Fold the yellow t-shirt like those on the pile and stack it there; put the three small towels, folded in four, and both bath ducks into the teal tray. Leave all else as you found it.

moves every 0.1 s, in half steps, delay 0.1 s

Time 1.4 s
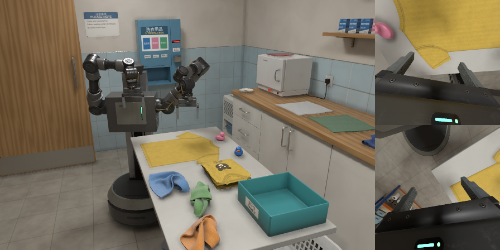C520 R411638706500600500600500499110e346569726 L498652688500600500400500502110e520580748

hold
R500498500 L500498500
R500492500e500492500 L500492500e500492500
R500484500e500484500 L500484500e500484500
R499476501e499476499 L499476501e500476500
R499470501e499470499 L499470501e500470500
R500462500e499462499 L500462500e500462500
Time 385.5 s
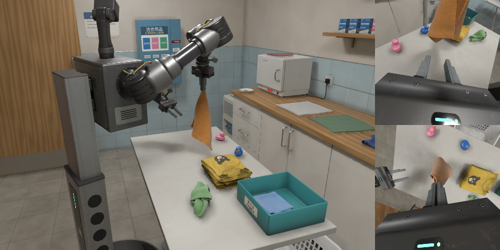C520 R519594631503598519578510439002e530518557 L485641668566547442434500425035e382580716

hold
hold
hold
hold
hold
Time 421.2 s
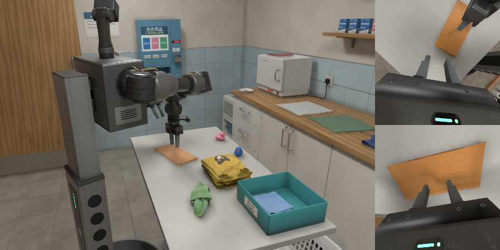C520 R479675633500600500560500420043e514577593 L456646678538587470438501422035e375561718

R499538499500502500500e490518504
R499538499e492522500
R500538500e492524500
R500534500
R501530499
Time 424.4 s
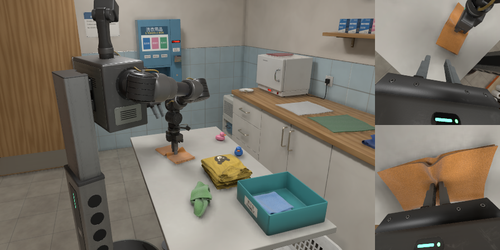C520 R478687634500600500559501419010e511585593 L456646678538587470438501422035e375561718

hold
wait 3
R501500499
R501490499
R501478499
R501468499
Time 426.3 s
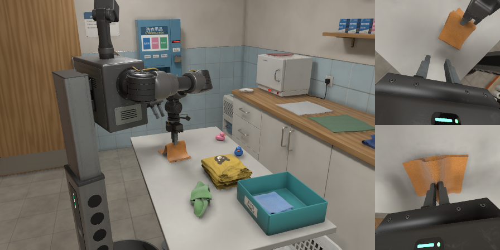C520 R479672633500600500559500419008e514575593 L456646678538587470438501422035e375561718

R501488499
R503476497
R506462497501502499500
R506454497
R510444496501502499500
R517438494501502499500e515448490 Le500498500
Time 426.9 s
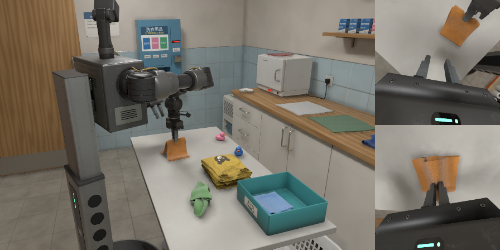C520 R480666633501600501558500419008e516571592 L456646678538587470438501422035e375561718

R521434493503502497500
R523434491501502496500e511432489
R525436488500504497500e512428484
R531436488500504497500e515430479
R535438487503504497500e524444470
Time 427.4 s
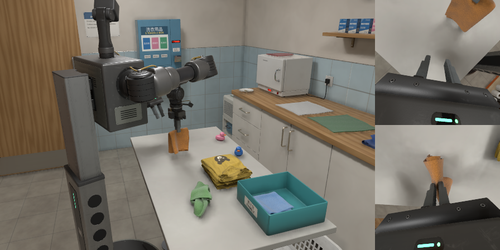C520 R484652631503600502557500418008e519556589 L456646678538587470438501422035e375562718

R542442482503504497500e526450464
R546448481503504497500e516436466
R546454481501504499500e515436464
R545458482501504499500
R539464482501504499500
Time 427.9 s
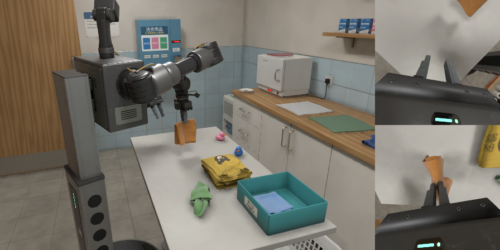C520 R494637627505600504554501416008e524541581 L456646678538587470438501422035e375562718

R535474487
R527482490500502497500
R515490493
R506494497
hold
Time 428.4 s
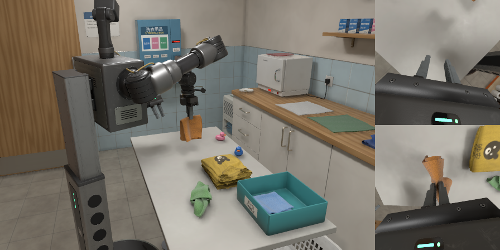C520 R502631624507600505553501415008e528536575 L456646678538587470438501422035e375562718

hold
hold
hold
hold
hold
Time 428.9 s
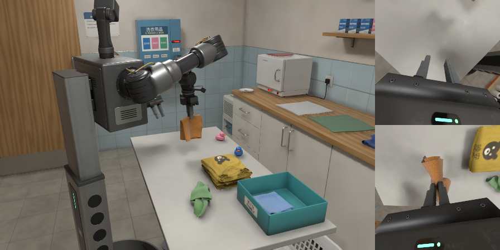C520 R502631624507600505553500415008e528536575 L456646678538587470438501422035e375562718

hold
hold
hold
hold
hold
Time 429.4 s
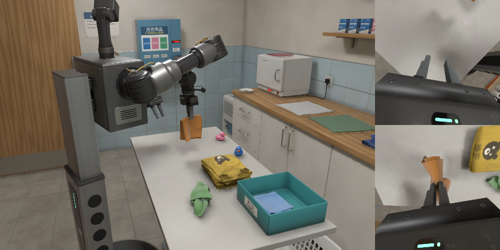C520 R502631624507600505553500415008e528536575 L456646678538587470438501422035e375562718

hold
hold
hold
hold
hold
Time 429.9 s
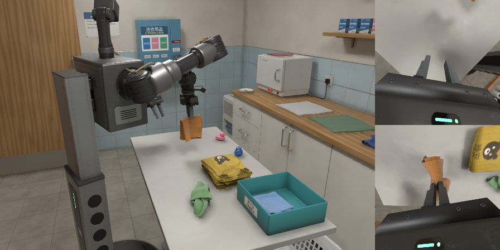C520 R502631624507600505553500415008e528536575 L456646678538587470438501422035e375562718

hold
hold
hold
hold
R507498496501502499500
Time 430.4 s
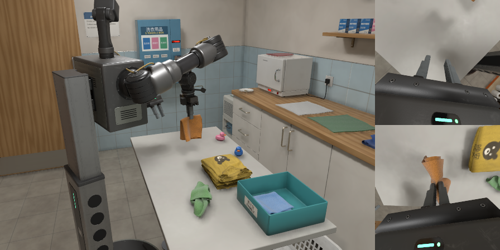C520 R502631624507600505553500415008e528536575 L456646678538587470438501422035e375562718

R515498490
R525496483501502499500
R531494480501502499500
R538492475503502497500
R542492471504502496500
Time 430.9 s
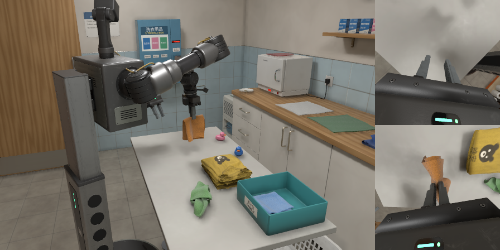C520 R506630621508600506552501414008e530536571 L456646678538587470438501422035e375562718

R549490467504502496500
R553488462504504496500
R560488455504504496500
R563490450504504493500e529488433
R567490442504504493500e529488425
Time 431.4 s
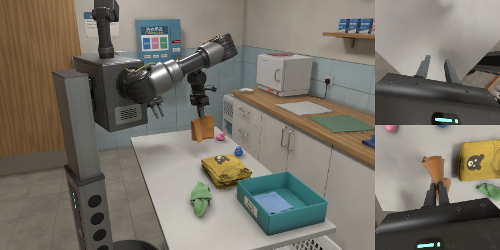C520 R518628613511599509550502414008e537534559 L456646678538587470438501422035e375562718

R568490438504504493500e529490419
R567492434504504493500e528496413
R564494431503504494500e524500415
R564496428501506496500e520502413
R564496428501506496500e516502415
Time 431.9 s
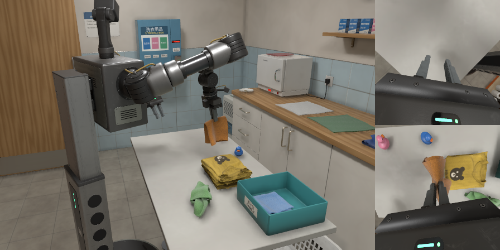C520 R534626598517598512548502412008e543533539 L456646678538587470438501422035e375562718

R563496427500506494500
R560496424500506494500
R560496421500506494500
R560498421
R557498419500504494500
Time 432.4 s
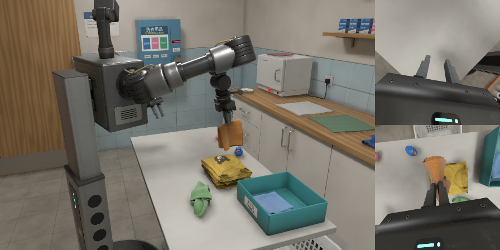C520 R549625580521597512544501410008e546534518 L456646678538587470438501422035e375562718

R553498417500506494500e493510410
R547498414500506494500e489510411
R541498415499506496500e486514411
R535498412497506497500e483518417
R533500412496506499500e480518422
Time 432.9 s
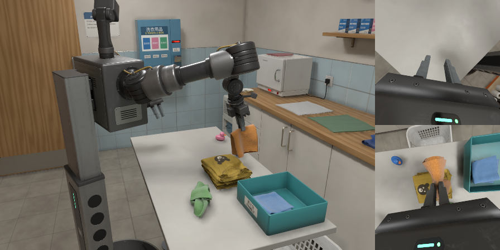C520 R560625562525596511541500409008e544538495 L456646678538587470438501422035e375562718

R530500409494506500500e478518425
R530500406493506502500e475516428
R530500403492506503500e474518432
R530502403492508503500e474520438
R530502403492508503500e474522441
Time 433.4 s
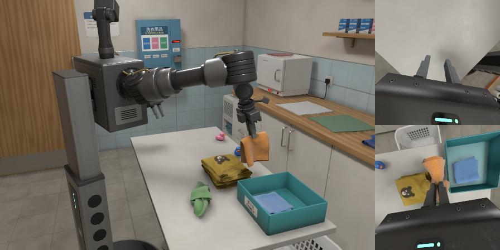C520 R568625539525597506537496407008e539542477 L456646678538587470438501422035e375562718

R531502405492506503500e474526444
R530502406490506502500e475524451
R528504405490506502500e475522457
R528504408492506500500
R528504410490506502500
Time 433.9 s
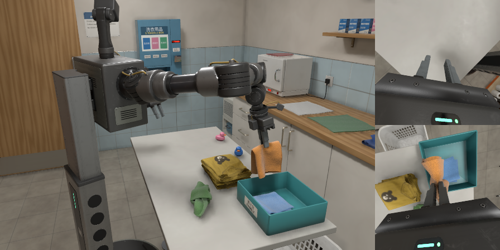C520 R575625514522597498532491406008e532548464 L456646678538587470438501422035e375562718

R527506412489506503500e483510475
R526508416489506503500e488500486
R523522419485506504500e497498497
R520538425482504507500e509498511
R516548435480502509500e517498522
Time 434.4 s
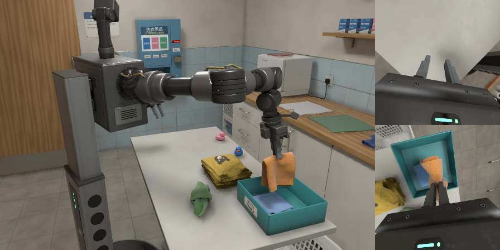C520 R582628493519598489529484406008e528551458 L456646678538587470438501422035e375562718

R515550447482502510500e520504525
R509548462483502509500e523514528
R507546473486502509500
R505542480489502509500
R504536484489502509500
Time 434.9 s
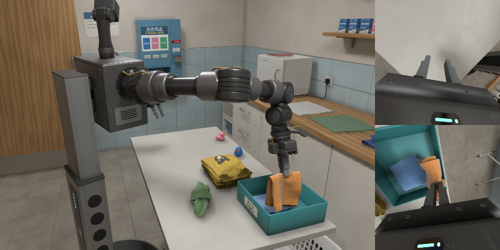C520 R585640481510596475529473408008e533552464 L456646678538587470438501422035e375562718

R504530490490502507500e517514525
R501524493
R500514497497500503500
R499504499
hold
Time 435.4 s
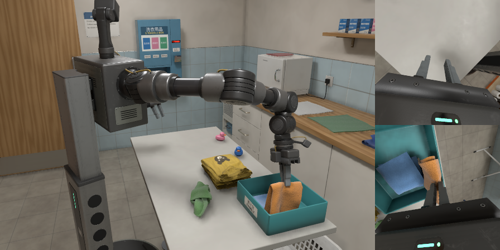C520 R585647478505595469529469409008e537555470 L456646678538587470438501422035e375562718

hold
hold
hold
hold
hold
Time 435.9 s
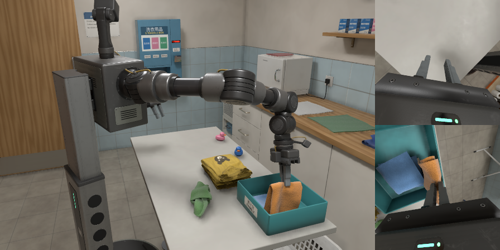C520 R585647478505595469530469410008e537555470 L456646678538587470438501422035e375562718

R500500500
hold
hold
hold
hold
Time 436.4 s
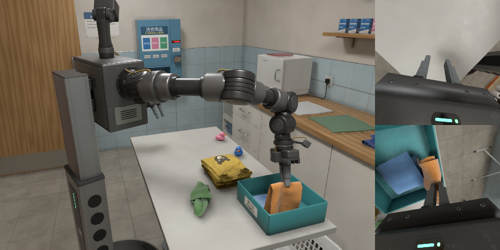C520 R585647478505595469530469409008e537555470 L456646678538587470438501422035e375562718

hold
hold
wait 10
R501502496
R503508494
R504514490
